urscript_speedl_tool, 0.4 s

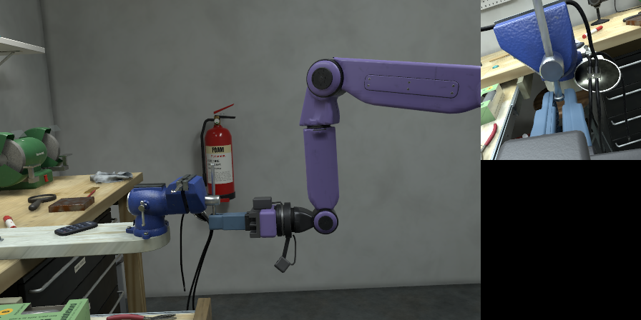R -62 242 828, -99 1 13, 13 10 99, 9. Camera 1135, -1 14 99, 100 5 0

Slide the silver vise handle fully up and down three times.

speedl(in_tool([0.044, 0.000, 0.001, 0.00, 0.00, 0.00]), a=5)
rq_move(236)
